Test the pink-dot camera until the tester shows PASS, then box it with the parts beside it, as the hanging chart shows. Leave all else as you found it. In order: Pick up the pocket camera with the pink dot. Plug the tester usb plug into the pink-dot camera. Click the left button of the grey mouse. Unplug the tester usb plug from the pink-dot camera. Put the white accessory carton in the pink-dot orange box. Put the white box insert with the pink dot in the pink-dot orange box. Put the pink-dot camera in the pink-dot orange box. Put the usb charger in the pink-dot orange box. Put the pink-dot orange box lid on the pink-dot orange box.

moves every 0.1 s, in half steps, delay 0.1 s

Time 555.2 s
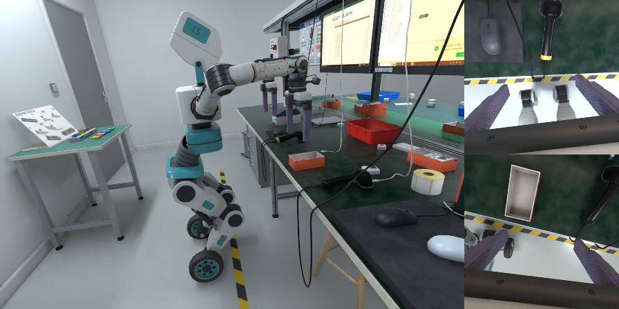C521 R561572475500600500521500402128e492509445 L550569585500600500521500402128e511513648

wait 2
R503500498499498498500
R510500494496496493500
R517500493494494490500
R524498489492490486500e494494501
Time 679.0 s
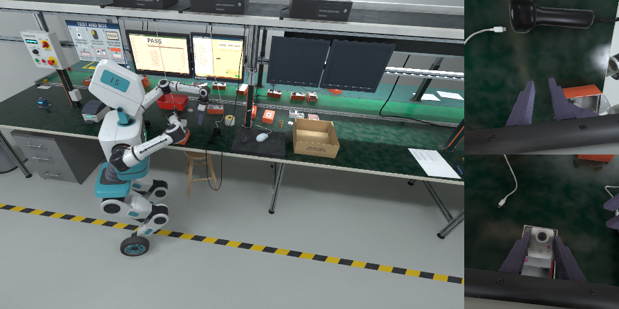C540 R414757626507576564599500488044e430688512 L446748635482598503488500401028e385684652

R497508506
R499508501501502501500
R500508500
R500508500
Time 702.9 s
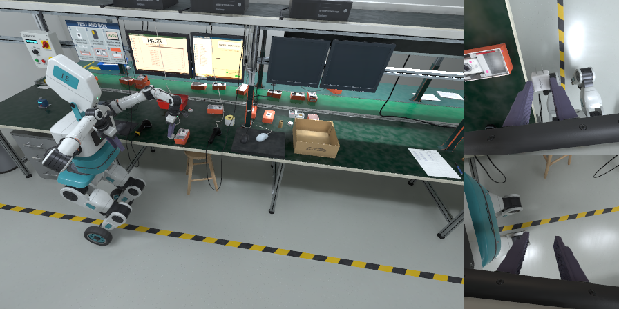C540 R340725524513597521590497456048e323673437 L402738580476597503487500401033e365685628

L510526554
L513532571500498500500
L515536585
L516538589e483516549
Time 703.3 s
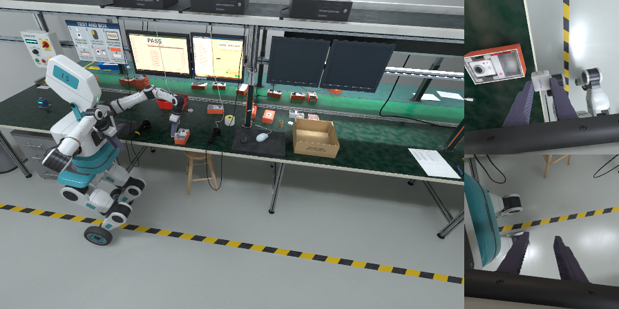C540 R340725524513597521590497456048e323673437 L405744593476597503488500401033e364688636

L514538575
L511536558501498499500
L508528540
L504516524
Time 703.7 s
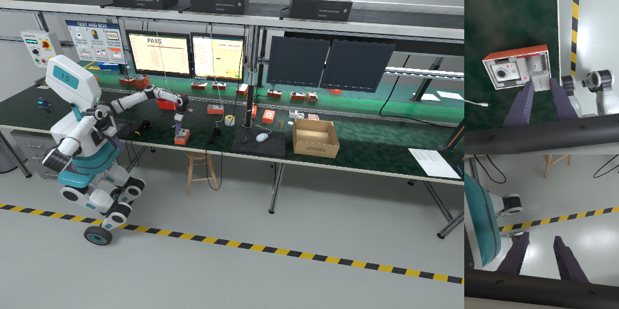C540 R340725524513597521590497456048e323673437 L408752608476597503488500401033e361693645

L501506510
hold
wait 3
L499498501
L497498500
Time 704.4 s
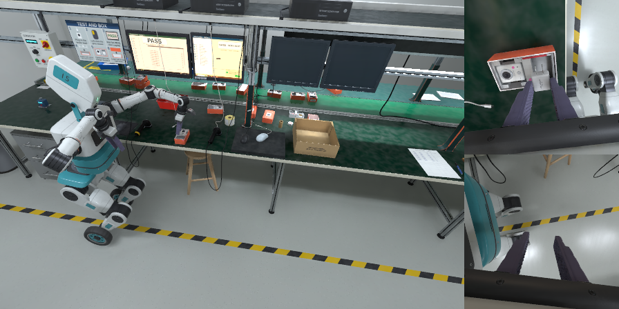C540 R340725524513597521590497456048e323673437 L408754610476597503488500401033e360694647

L497500500
hold
hold
L501514499
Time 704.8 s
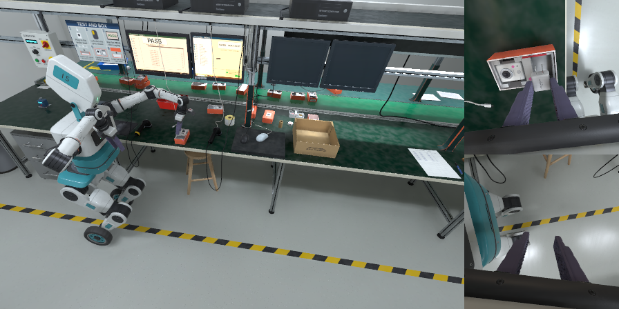C540 R340725524513597521590497456048e323673437 L408754610476597503488500401033e360694647

L502528496
L502532496
L501526499
L500522500
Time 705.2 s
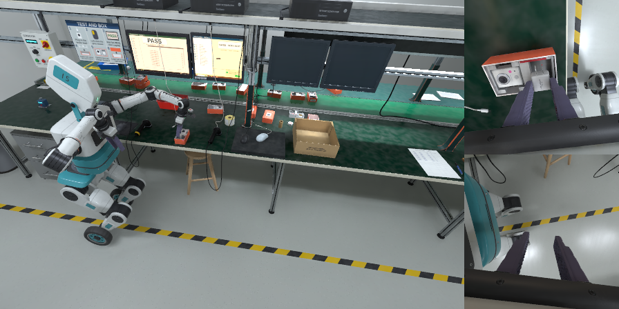C540 R340725524513597521590497456048e323673437 L408759610476597503488500401033e360696647

L500518500
L500510500
hold
hold
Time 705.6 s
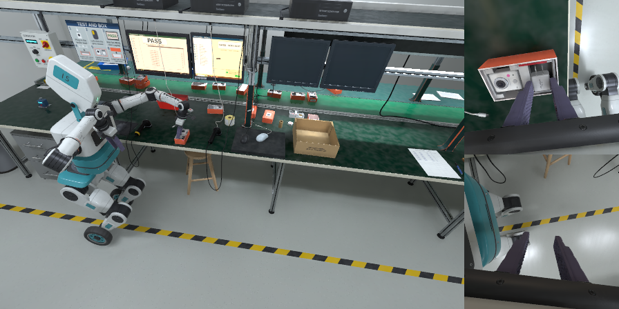C540 R340725524513597521590497456048e323673437 L408762610476597503488500401033e360698648

L500500500500500500510
L500500500500500500503
hold
hold
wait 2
